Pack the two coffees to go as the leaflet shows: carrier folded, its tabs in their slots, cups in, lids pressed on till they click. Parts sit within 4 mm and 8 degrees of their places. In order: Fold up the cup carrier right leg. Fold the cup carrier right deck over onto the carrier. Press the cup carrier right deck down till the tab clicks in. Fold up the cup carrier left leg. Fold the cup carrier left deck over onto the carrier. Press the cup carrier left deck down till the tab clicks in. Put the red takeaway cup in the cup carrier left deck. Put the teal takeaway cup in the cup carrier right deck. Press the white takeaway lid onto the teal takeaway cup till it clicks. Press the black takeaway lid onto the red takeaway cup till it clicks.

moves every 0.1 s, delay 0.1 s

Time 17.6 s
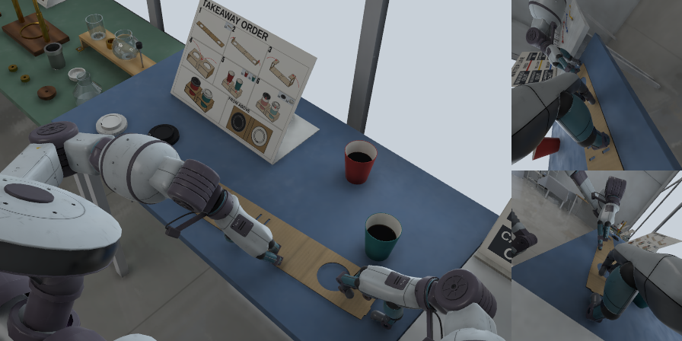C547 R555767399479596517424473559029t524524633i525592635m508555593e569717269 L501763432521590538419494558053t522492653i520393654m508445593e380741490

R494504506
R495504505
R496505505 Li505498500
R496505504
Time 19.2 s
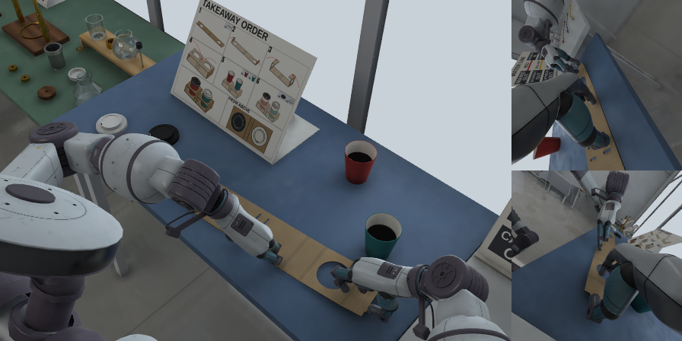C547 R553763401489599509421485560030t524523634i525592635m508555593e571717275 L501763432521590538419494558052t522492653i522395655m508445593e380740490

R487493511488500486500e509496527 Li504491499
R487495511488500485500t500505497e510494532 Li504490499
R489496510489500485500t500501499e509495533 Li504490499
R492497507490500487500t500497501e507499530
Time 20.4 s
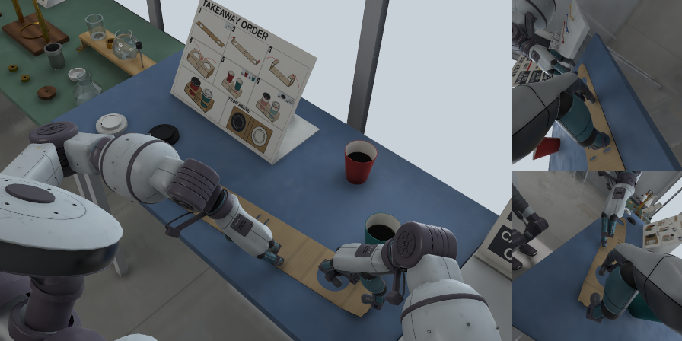C547 R551761402503600498421503561028t524525633i525592635m508555593e573716280 L501763432521590538419494558056t522492653i521387655m508445593e380741490

R510506493510500512500 Li503497500
R506510493508500511500 Li503499500
R504512494507500510500 Li504500500
R503512495507500509500 Li504501500
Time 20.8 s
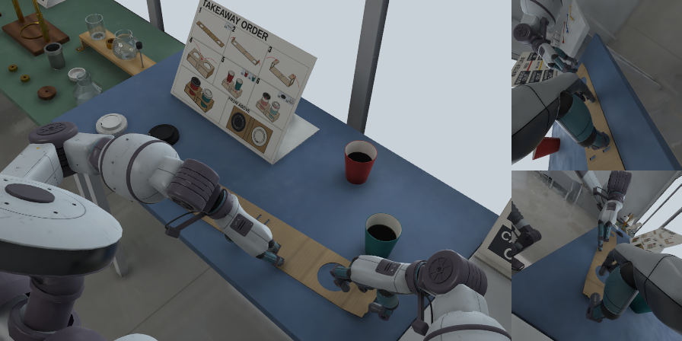C547 R553763400483598513422479559028t524525633i525592635m508555593e570717270 L501763432521590538419494558056t522493653i521387654m508445593e380741490

R503508497
R501504499501500502500 Li504502501
R500501501 Li504503501
hold
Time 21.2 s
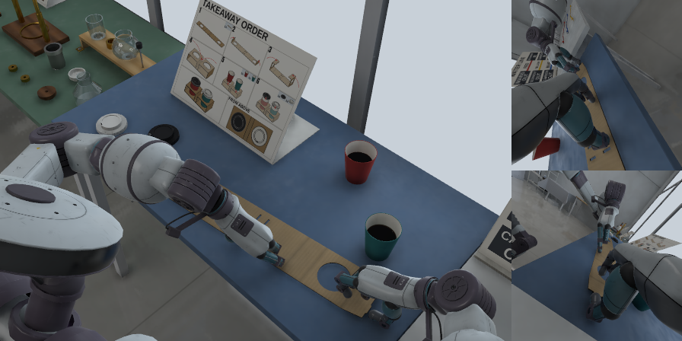C547 R554766399477596518424471558028t524525633i525592635m508555593e569718268 L501763432521590538419494558056t522493653i521388654m508445593e380741490

Li504505501
hold
R501502501 Li503506501
Li503507501
hold
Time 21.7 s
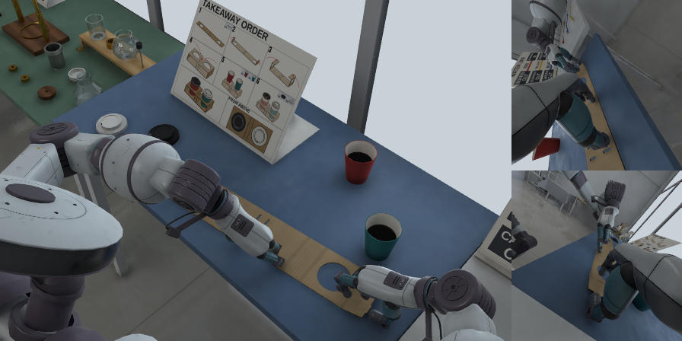C547 R554766399477596518424471558028t524525633i525592635m508555593e569718268 L501763432521590538419494558056t522493653i521388654m508445593e380741490

Li504508501
hold
Li504509502
R501503502
R502506503e501499503 Li504510501
R502507505 Li504510501
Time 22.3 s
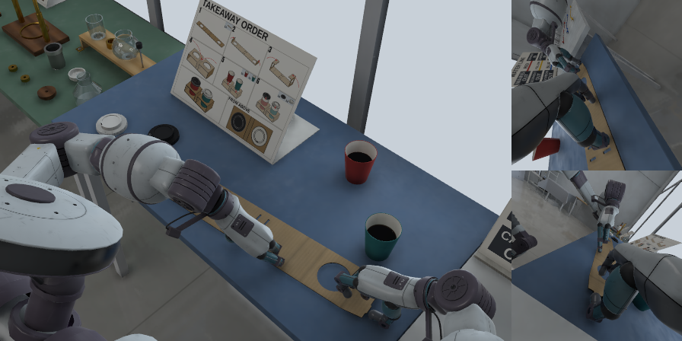C547 R554766399477596518424471558028t524525633i525592635m508555593e569718269 L501763432521590538419494558055t522493653i521389655m508445593e380741490

R499506506 Li504510501
R496505506 Li504511501
R495505506 Li504511501
R496505505501500502500 Li504511501
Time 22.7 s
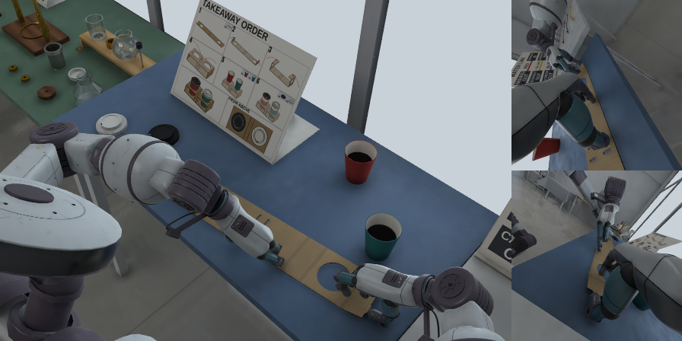C547 R554767400478596517424472559029t525524633i525592635m508555593e569718270 L501763432521590538419494558055t522493653i521390655m508445593e380741490

R497505504 Li504511501
Rt498501500
hold
Li504510500
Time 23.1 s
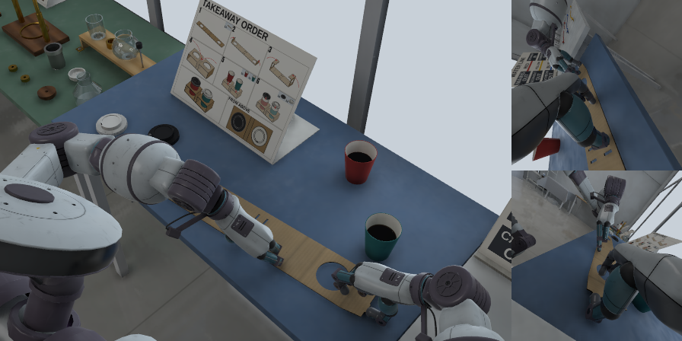C547 R553767401478596517424472559029t524524633i525592635m508555593e570718271 L501763432521590538419494558054t522493653i521392655m508445593e380741490

R498504503
R498503503 Li504509500
R498500503
R498497503500499500500 Li504507501
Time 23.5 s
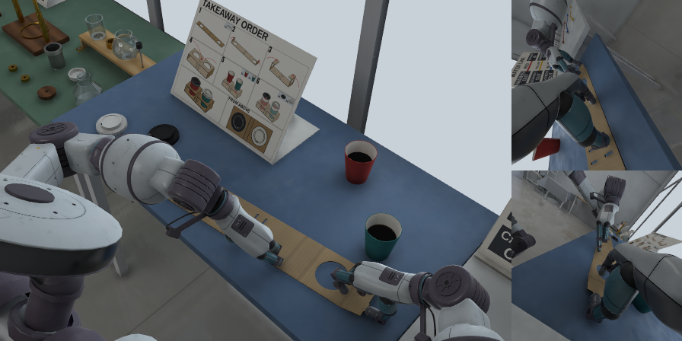C547 R552767401478596517424472559029t524524634i525592635m508555593e570718271 L501763432521590538419494558053t522493653i522394654m508445593e380741490

R497494503497499497500
R496491505494500492500 Li504506501
R493490507491500488500t500501499 Li504505501
R491490508489500486500
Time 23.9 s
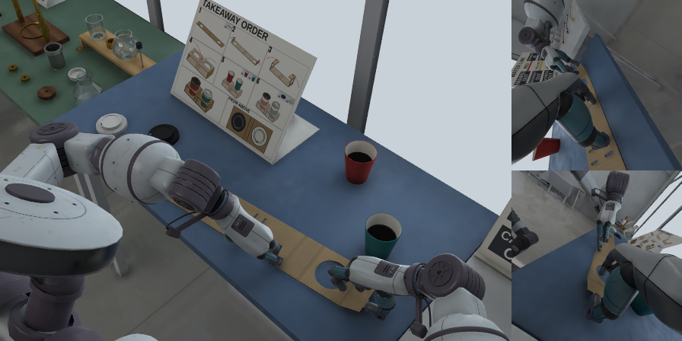C547 R552764402485598511422482560029t523524634i525592635m508555593e570717273 L501763432521590538419494558052t522493653i522394655m508445593e380741490

R490492509488500485500t501502499 Li503504501
R489494510488500485500e509496529 Li503503500
R489496510488500485500e509496532 Li503502500
R489497509489500486500e508496533
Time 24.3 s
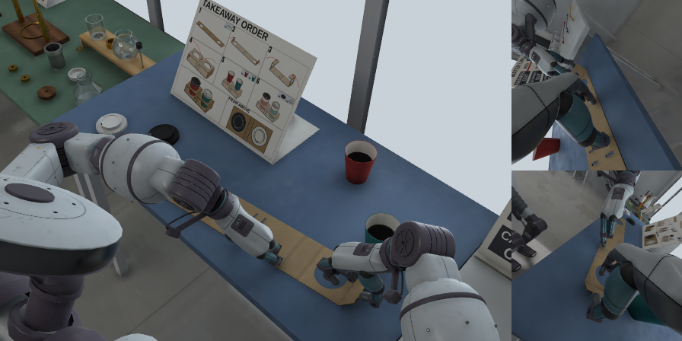C547 R549761404507600495421508560028t524525633i525592635m508555593e574716283 L501763432521590538419494558052t522492653i522395655m508445593e380740490

R492498507492500489500 Li503501501
hold
R502501500501500501500t501500500 Li503501501
R508503495506500508500 Li503501501
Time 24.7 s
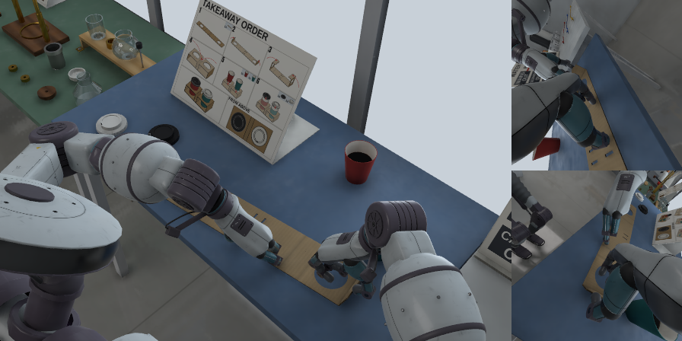C547 R547760406518598487422522559028t524525633i525592635m508555593e576715292 L501763432521590538419494558053t522492653i522394655m508445593e380740490

R512505492509500512500
R513506491510500514500 Li503500501
R512505491510500514500
R513503492510500513500 Li503499500
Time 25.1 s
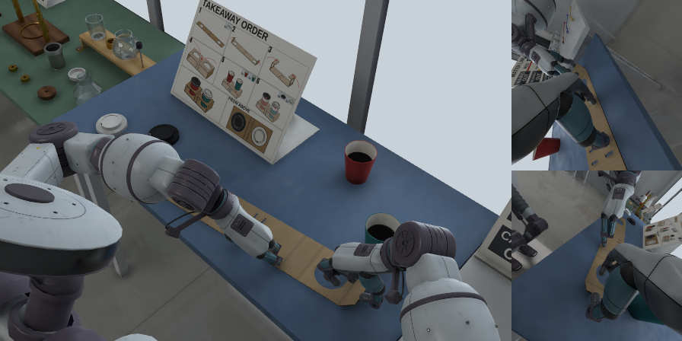C547 R550761403502600498420502560028t525525633i525592635m508555593e574716283 L501763432521590538419494558053t522492653i522394655m508445593e380740490

R512504492510500512500 Li503498500
R509508492509501511500t500499500
R506512493507501510500
R505513494507500509500 Li503498501
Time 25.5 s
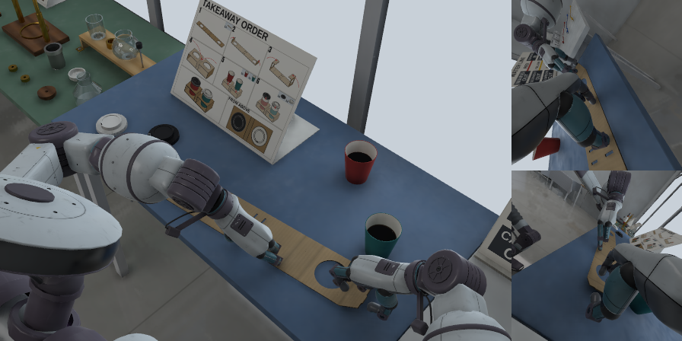C547 R553763400485598512422481560028t525524633i525592635m508555593e571716272 L501763432521590538419494558053t522492653i522393654m508445593e380740490

R505510495506500507500
hold
Li502497500
hold
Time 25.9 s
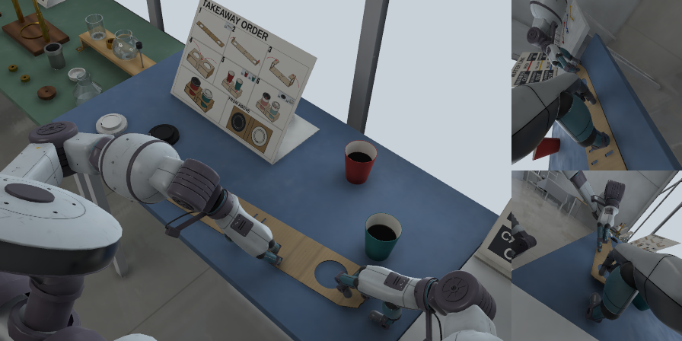C547 R554766399477596518424471558029t525524633i525592635m508555593e569717268 L501763432521590538419494558053t522492653i522394655m508445593e380740490

Li502496500
R496502504500499501500
R489504510499498501500e504503511
R485503512499497500500 Li503496501
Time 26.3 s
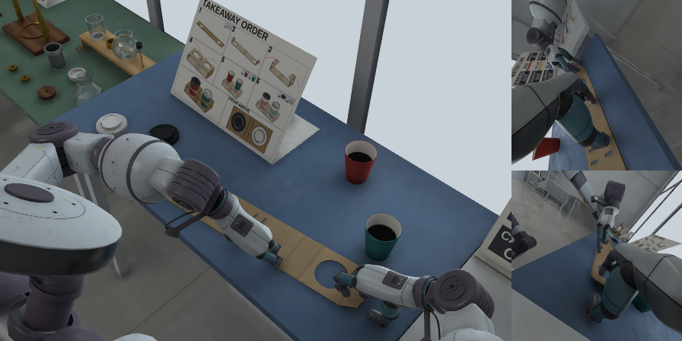C547 R551766400476596517424470557029t525524633i525592635m508555593e569718270 L501763432521590538419494558053t522492653i521393654m508445593e380740490

R487499509499498499500
R489488507498500498500t499501500
R490472508497500497500 Li503495500
R487460511497500496500
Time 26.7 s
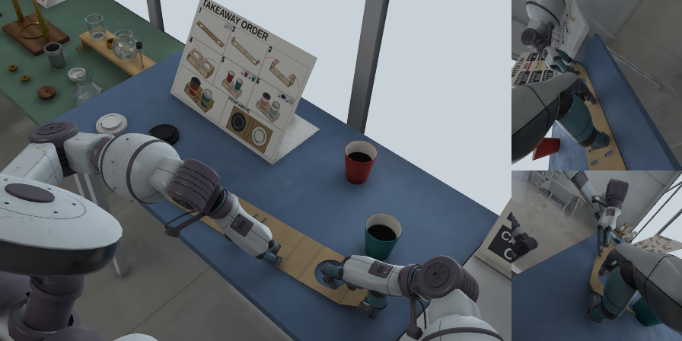C547 R547763403478596515422474557029t524524633i525592635m508555593e570718273 L501763432521590538419494558053t522492653i521393655m508445593e380741490

R483455513496500495500e507490517
R479456517496500495500e509489525 Li503494500
R476459520496500495500
R472465523496500495500
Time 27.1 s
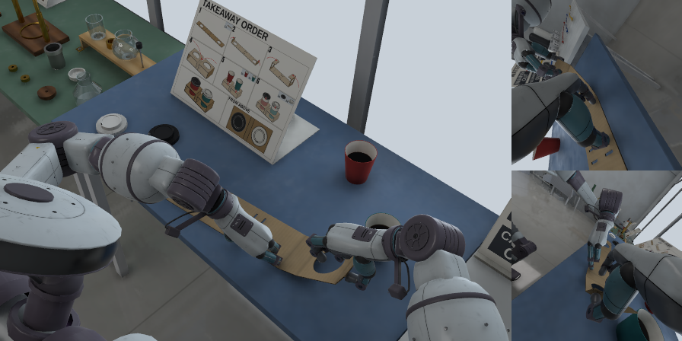C547 R539744409486598510420483558028t524524633i525592635m508555593e573715281 L500763432521590538419494558053t522492653i521393655m508445593e380740490

R468469526496500495500t501500500 Li503494500
R465475527496500495500e509492545
R465481528497500495500e507490547 Le505497501
R465488528497500496500e504492547
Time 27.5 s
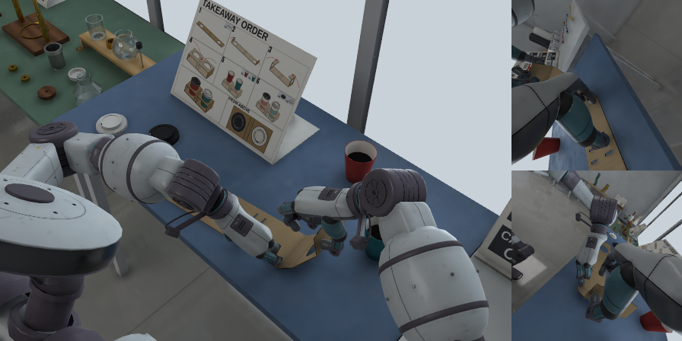C547 R525731419494600504419493559028t524524633i525592635m508555593e577712299 L501763432521590538419494558053t522492653i521393655m508445593e380741490

R465493527497500496500e502493547
R473498521498500497500 Li503494500
R487502511m500499499 Li503493500
R498503502500500500500
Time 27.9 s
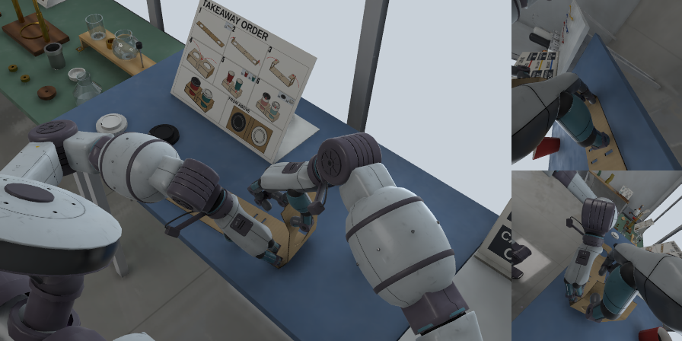C547 R512728429500600499419500559029t524524633i525592635m508555594e578708318 L500763432521590538419494558054t522492653i522392655m508445593e380740490

hold
hold
R502502501t500500501
R511503494502500502500
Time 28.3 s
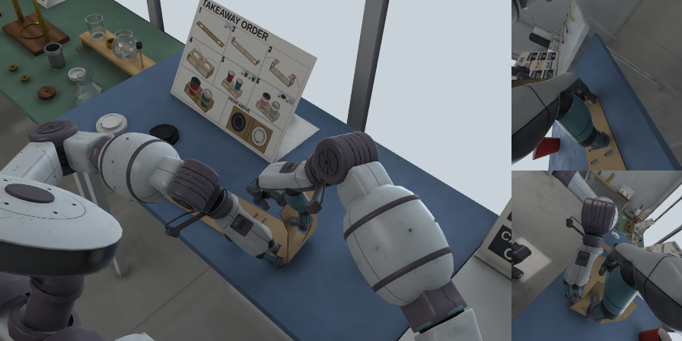C547 R512728428500600499419501559028t524524633i525592635m508554593e578708319 L500763432521590538419494558054t522492653i522392655m508445593e380740490

R528506481503500504500
R541510471504500506500t499500500e498508446
R543514470504500507500e496507443
R539519473504500506500e494507447
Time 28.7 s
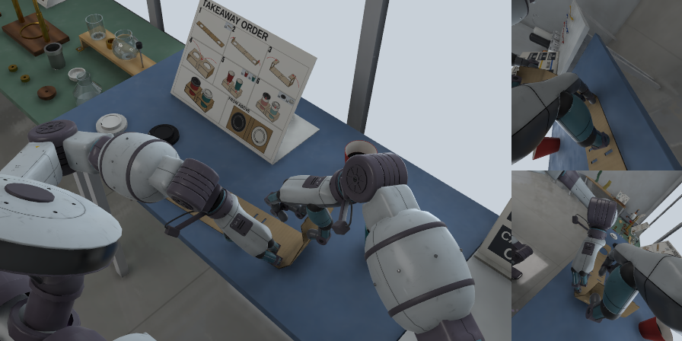C547 R525731419493600505419491559028t524524634i525592635m508554593e577711300 L501763432521590538419494558054t522492653i522392655m508445593e380740490

R536526475504500505500t500500499
R534531476503500505500
R532535478503500505500 Li503496500
R527539481503500505500 Li503497500
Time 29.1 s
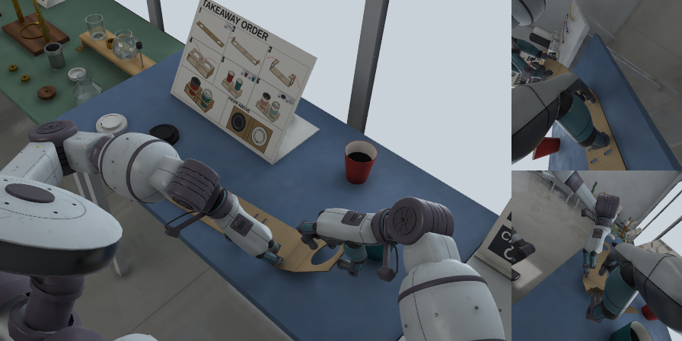C547 R537741410486599510420483558028t524524633i525592635m508554593e575714286 L500763432521590538419494558055t522492653i521390654m508445593e380740490

R523542485503500505500
R518542487502500504500e493503480 Li503497500
R513541487 Li503498501
R507535489498500497500
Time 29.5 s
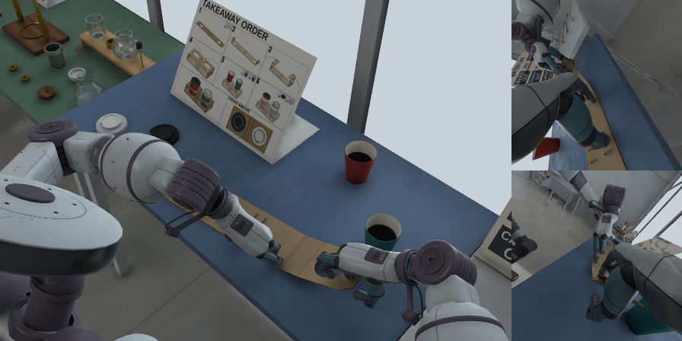C547 R546758404480597514422475557028t524524633i525592635m508554593e571717275 L501763432521590538419494558055t522492653i521390654m508445593e380740490

R501528495494500492500
R498516501492500489500 Li503498500
R497506503491500488500
R497499504491500488500 Li503499500
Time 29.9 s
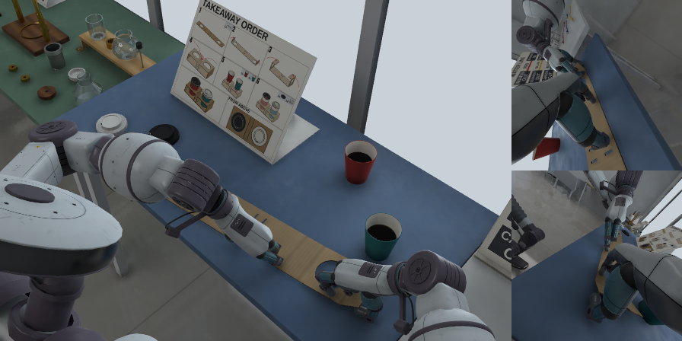C547 R547768401491599506419489558028t524524633i525592635m508554593e571718274 L501763432521590538419494558054t522492653i521390654m508445593e380740490

R496497504491500488500
R496497504492500489500
R496498504493500490500 Li503500501
R496498505493500491500
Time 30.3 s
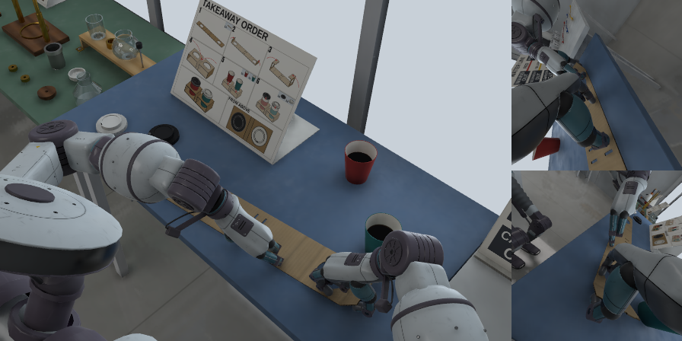C547 R546767402508600494419510558028t524524633i525592635m508554593e573717281 L501763432521590538419494558054t522492653i521390654m508445593e380740490

R496499505494500492500e505496519
R493499506494500492500
R490499508494500492500t500501500 Li503500501
R487500510496500495500i499502501
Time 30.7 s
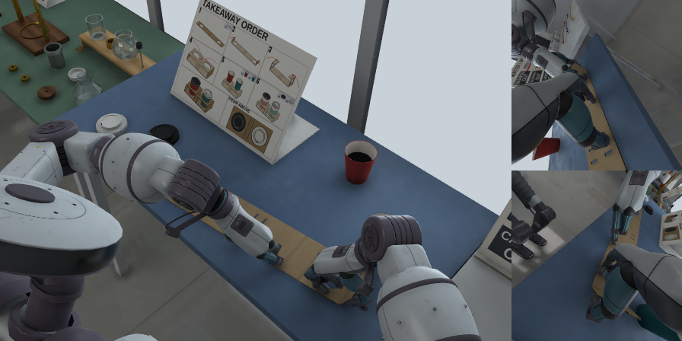C547 R544766403520597486422524557029t524523633i525591635m508554593e575716289 L501763432521590538419494558054t522492653i521391655m508445593e380740490

R486502511499500499500
R487504511502500504500 Li503501500
R487506510506500509500
R489507508509500513500
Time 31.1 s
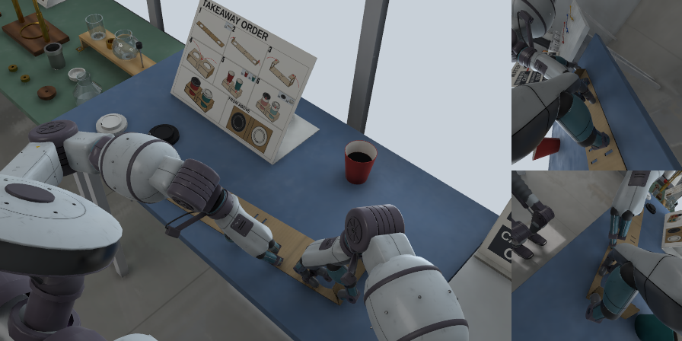C547 R538766407519597486422524557029t524523634i524592635m508554593e576718296 L501763432521590538419494558054t522492653i521391655m508445593e380740490

R492507506511500514500t500502499i500499500
R495508504511500515500
R496508504511500515500
R498507503509500512500 Li503502501
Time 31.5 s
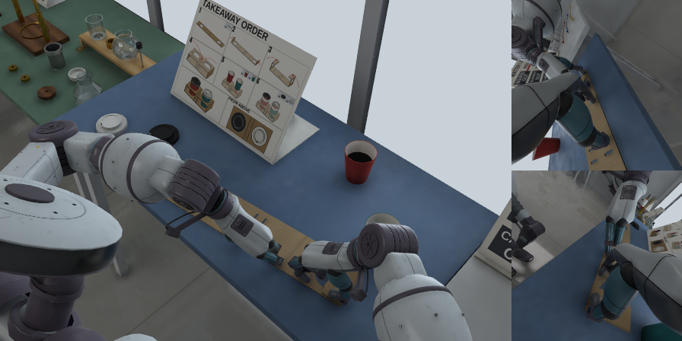C547 R534768410500600500419500559027t524525632i524592635m508554593e574721289 L501763432521590538419494558054t522492653i521391654m508445593e380740490

hold
Rt501500503
R498509503t501499503 Li503501501
hold
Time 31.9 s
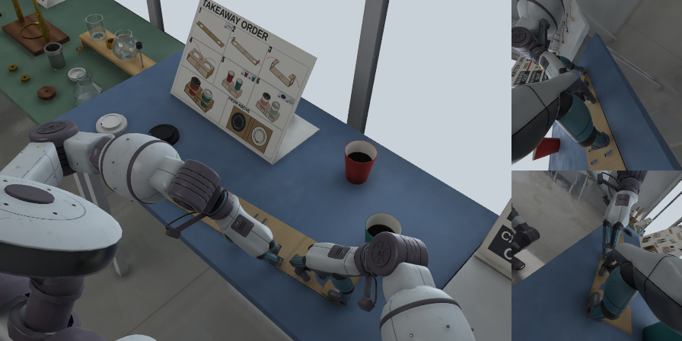C547 R534767410493600506420491559027t524525632i524592635m508554593e573722285 L501763432521590538419494558054t522492653i521391654m508445593e380740490

R500508501499500500500t500499503 Li503502501
R502507500496500496500e502496506
R504505498493499492500t500498504
R506502497492499490500
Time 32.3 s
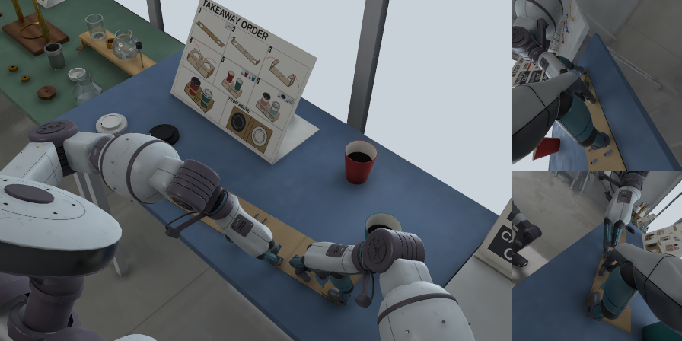C547 R534768410498600502419498559025t525527632i524592635m508554593e574722286 L501763432521590538419494558054t522492653i521391655m508445593e380740490

R507501496493500491500t500495503
R508500496494500493500 Li503503501
R508500495495500495500 Li503503501
R508500495497500496500t500498500
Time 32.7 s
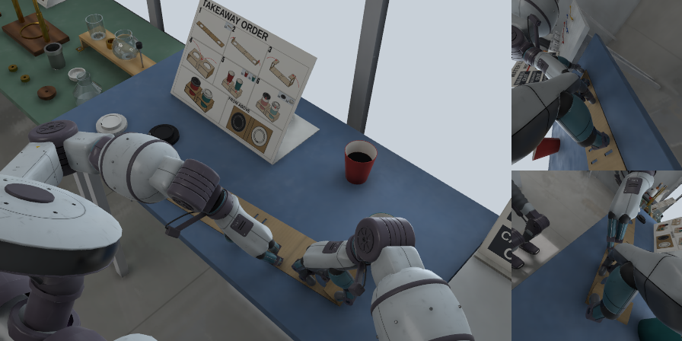C547 R538767408511599492420514558029t524523635i524592635m508554593e575720291 L501763432521590538419494558054t522492653i521391655m508445593e380740490

R509500495t500500499
R510502494t500501498m500500501 Li504503500
R510504494500500502500t500502498 Li504504500
R509507495501501503500 Li504505500
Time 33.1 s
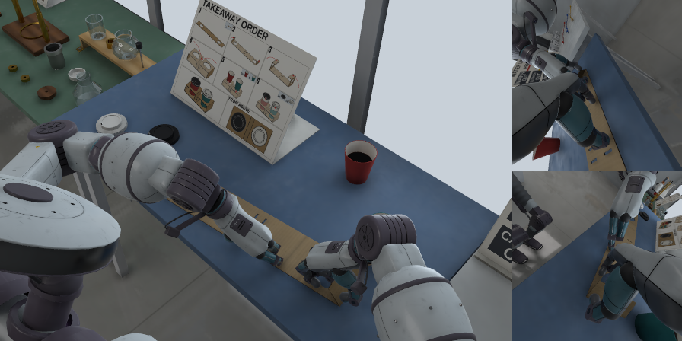C547 R540765406514599491420517558030t524523634i524592635m508555590e575718290 L500763432521590538419494558055t522492653i521390655m508445593e380740490

R509508495501501504500
R509509495502501505500 Li504506501
R509506495503500507500m500500505
R509500495504500508500 Li504507501
